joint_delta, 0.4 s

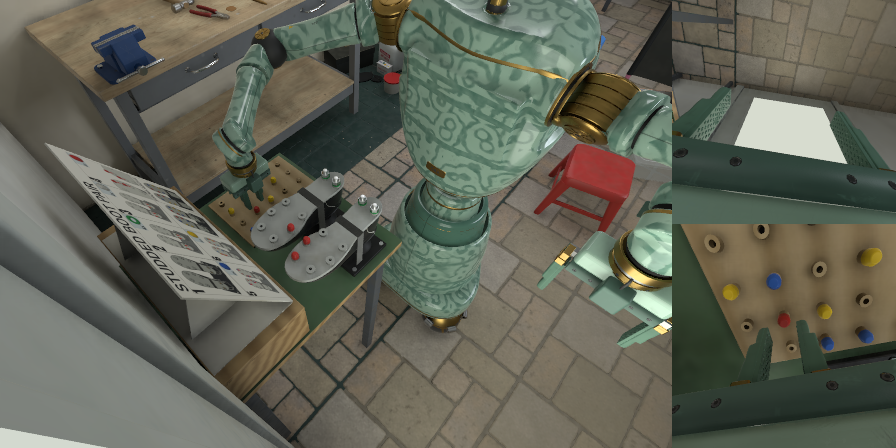R joints 82 46 -83 88 108 -100 -21, 543 -281 56, 0 0 -100, -100 -5 0, 28. L joints 151 77 -122 111 153 -129 80, 407 412 307, 0 0 -100, 0 100 0, 110. Torso joints 268. Base. Camera 804 332 830, -38 -43 -82, -73 69 -2

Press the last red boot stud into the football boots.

R497501500501495504499500
